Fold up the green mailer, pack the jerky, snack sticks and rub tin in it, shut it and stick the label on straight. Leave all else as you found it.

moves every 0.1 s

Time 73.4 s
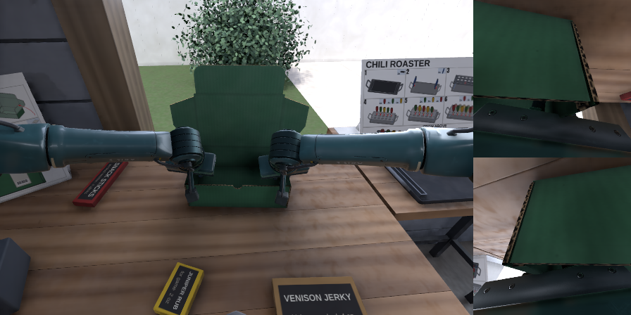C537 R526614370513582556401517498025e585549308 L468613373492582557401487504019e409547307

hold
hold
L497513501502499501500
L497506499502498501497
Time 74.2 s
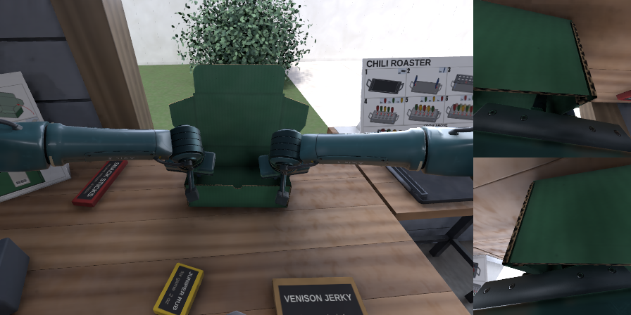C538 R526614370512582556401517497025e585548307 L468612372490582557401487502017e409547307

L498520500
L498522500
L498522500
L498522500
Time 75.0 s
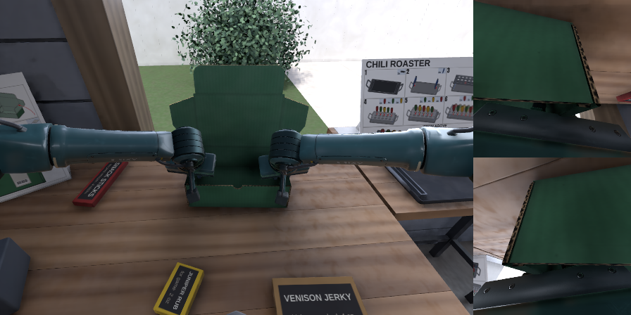C537 R526614370513582556401517498025e585549308 L468613373490583555401487502018e410547308

hold
R500508500501500502512 L499516500502501499515
R499500498500502506500 L501506498501501497500
R499488496498504509520 L502495496500500495525
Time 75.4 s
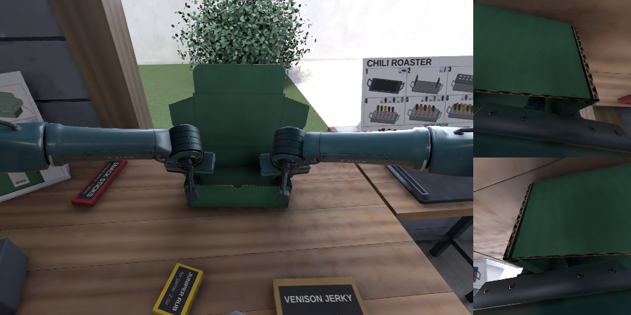C538 R526613368509584554401512499041e586548306 L468613371493584553401490503035e409547306

R499476492495504509500 L503482494498500494500
R499465489490503508514 L503467491493499494520
R499460486484502506500 L501458487485499495500
R503461484481501505507 L506459479480496495514
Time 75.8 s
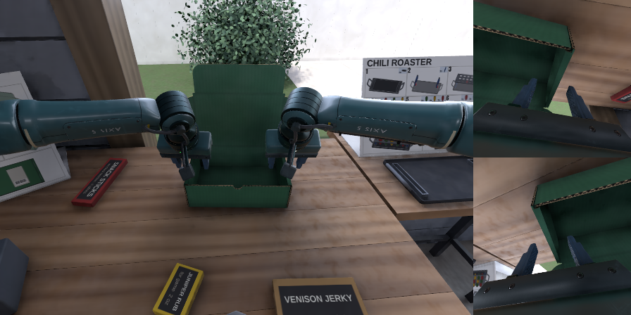C538 R526598363503593538400502503064e590542304 L469599366499592539400498501064e406541304

R512465481481500504500 L515466470479490493500
R525472480484500503495 L527478462482483491507
R535479479487500501500 L536491456486477490500e513495505
R541485479489500500500 L541500453489473490506e513498505
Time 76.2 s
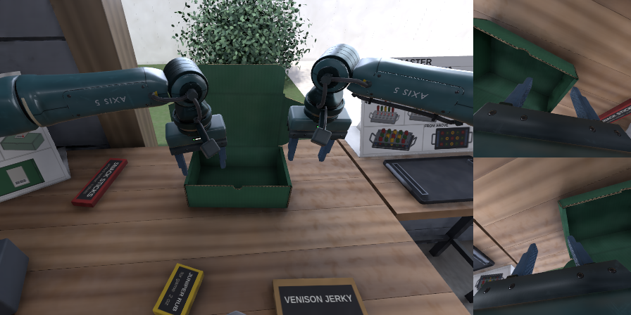C538 R538587355500599517400500503060e596537300 L481591349504599517404509474080e411536306

R542486479489500501500 L542502453490471490500e513500505
R542486478489500501500 L542502452490471489506e513502505
R542486479490500500500 L542502452489471489500
R533489484492500500500 L542502452489471489506
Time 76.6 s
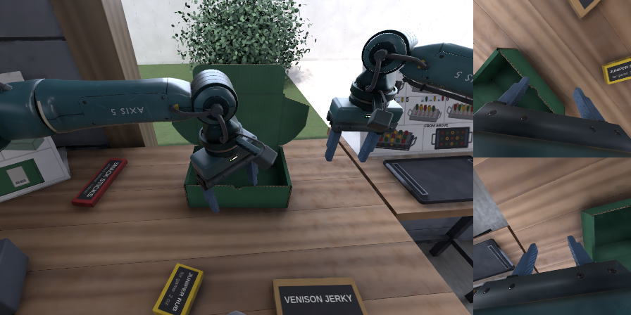C538 R553582347500600504400500503060e607536291 L497592332513599507422515440088e416537308

R517495492 L542502453489471490500
L541502453490471490506
L541502453490471489500
L542502453490471489506
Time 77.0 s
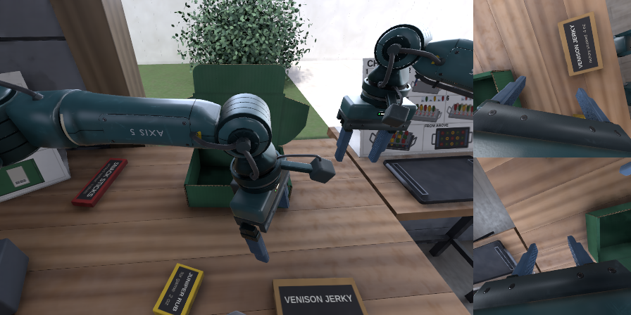C538 R558580345500600500400500503060e609536289 L517592309528596501461512409104e425539310

L542502453489471489500
L539507455490473490504
L535515460491476491500e529508503
L525527471493482493500
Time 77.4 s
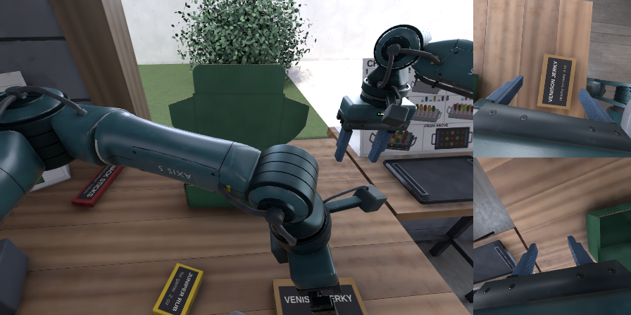C538 R558580345500600500400500503060e609536289 L532597291541591501498502400110e437541312

L512538486496491496500
L503534496
L500518500
hold
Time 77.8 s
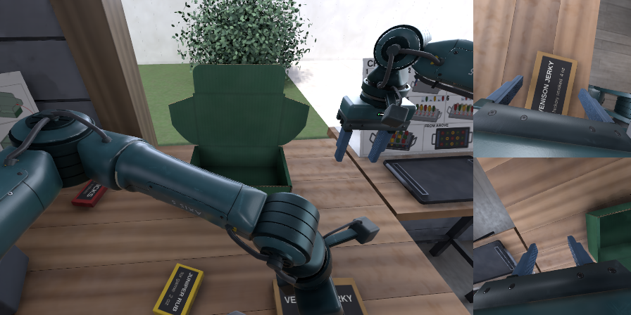C538 R558580345500600500400500503060e609536289 L534608289542591501503500400110e440549312

hold
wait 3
R500500499 L500499499
hold
hold
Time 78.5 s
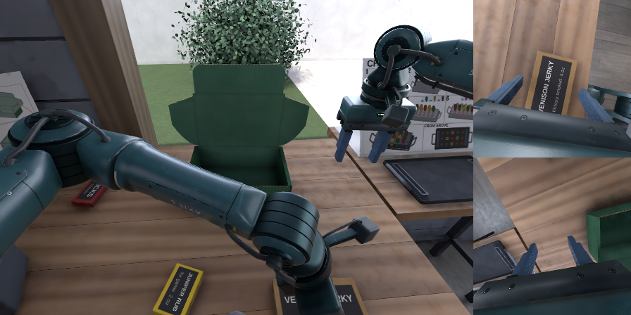C538 R558580345500600500400500503060e609536289 L534607289542591501503500400110e440549312

R500499500
hold
R500500500
L500506498
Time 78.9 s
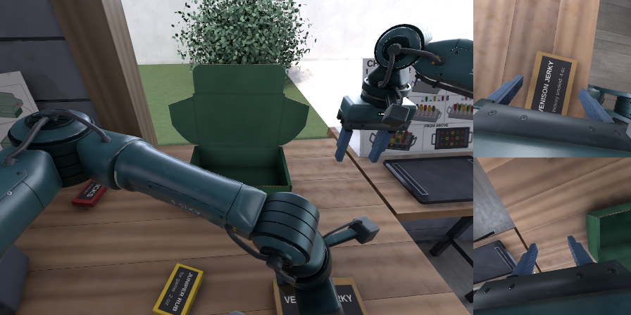C538 R558580345500600500400500503060e609536289 L534607289542591501503500400110e440549312

L501512496500501500500
L501517496
L500519499
L500514500
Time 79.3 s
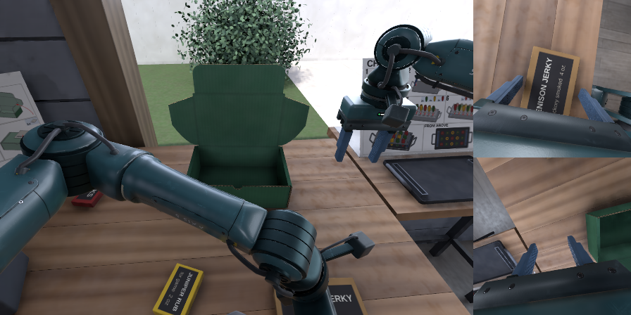C538 R558580345500600500400500503060e609536289 L534615288542591501502500400110e441553312

L500506500
hold
L500500500500500500471
hold
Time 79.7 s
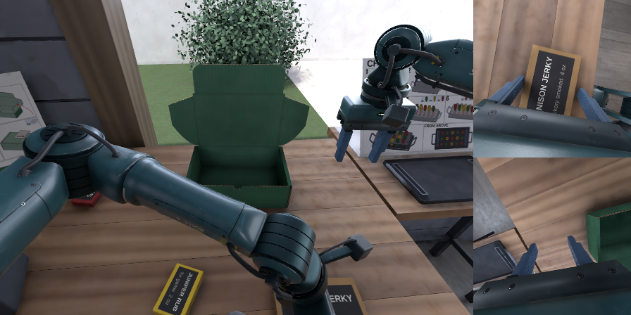C538 R558580345500600500400500503060e609536289 L534615288542591501502500400100e441554312

hold
hold
hold
hold
L500481501
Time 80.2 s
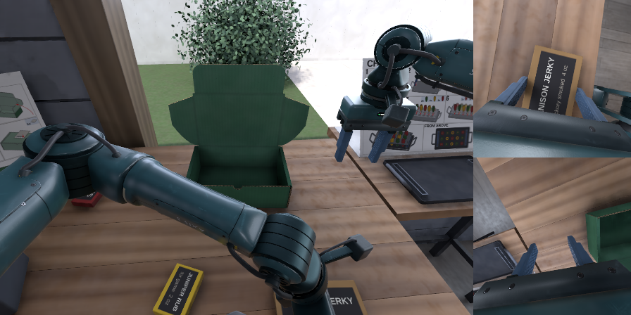C538 R558580345500600500400500503060e609536289 L534615288542591501502500400093e441554312

L500462501
Re500500500 L500452500e498469501
L499453501
L497456509
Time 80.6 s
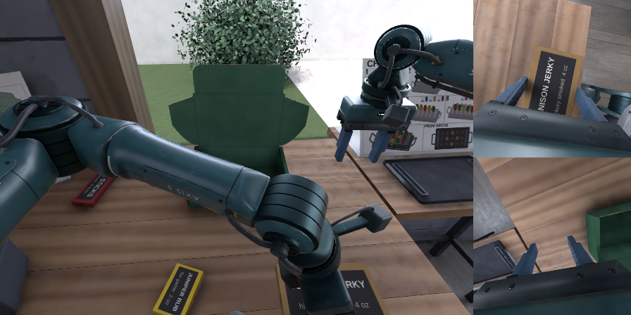C538 R558580345500600500400500503060e609536289 L534600288542591501502500400093e440543312

L493462520
L486477537500501500500
L480491551
L477500559
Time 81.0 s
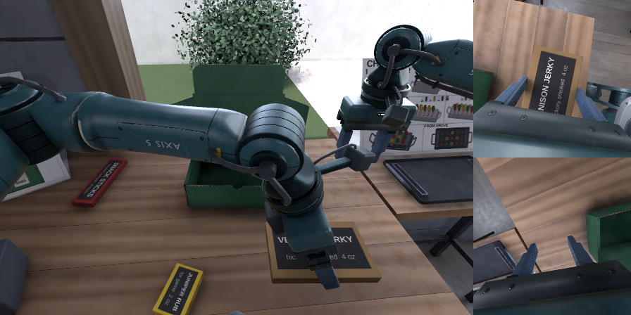C538 R558580345500600500400500503060e609536289 L529587302542591500501500400093e431540312

L477501560500501500500
L477501560
L477501560
L477502560
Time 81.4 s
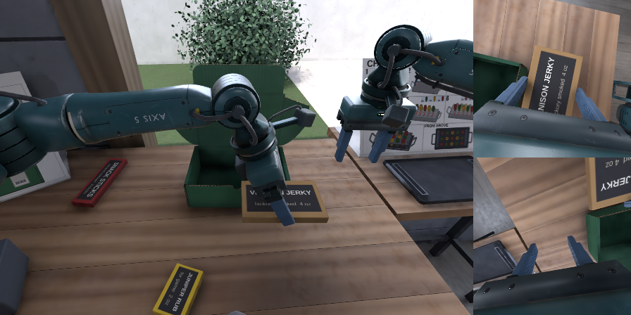C538 R558580345500600500400500503060e609536289 L520587324542591499500499400093e422544310

L477501559501501500500
L477501559
L478502559
L482509552500501501500
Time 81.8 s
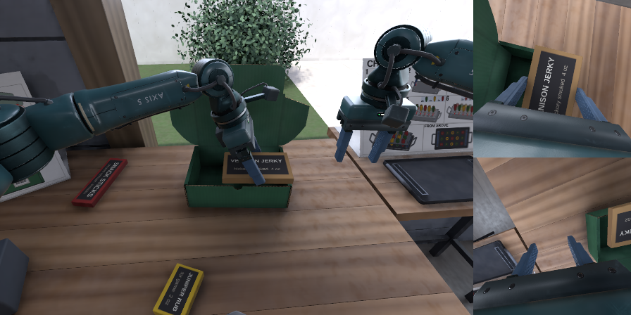C538 R558580345500600500400500503060e609536289 L509588353543590499498499400093e424546311

L487517543
L495529524
L503538508
L507542500
